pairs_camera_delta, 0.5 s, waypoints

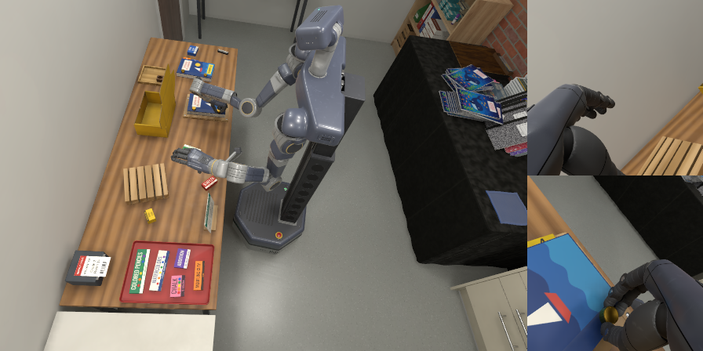R -259 -376 1685, -14 51 85, 92 -24 29, 13, tips 14 33 124, 24 62 125, 6 60 125, -10 43 56, -22 42 51. L -295 -54 1158, -64 19 75, 66 63 41, 96, tips 15 12 123, 21 -106 124, 4 -106 125, -13 -107 122, -28 -104 102. Base. Camera 1322, 14 -51 -85

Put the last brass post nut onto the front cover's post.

R: position x=+0 y=-1 z=-1 rotation rx=+0.5 ry=-3.3 rz=-4.9 grip=-2 thumb thumb_x=+0 thumb_y=-1 thumb_z=+0 index index_x=+0 index_y=+1 index_z=+0 middle middle_x=+0 middle_y=+1 middle_z=+0 ring ring_x=+0 ring_y=-1 ring_z=+0 little little_x=+1 little_y=-1 little_z=+0 | L: position x=+1 y=+0 z=+0 rotation rx=-0.1 ry=+0.0 rz=+0.0 | base forward=+0 left=+0 turn_left=+0.0
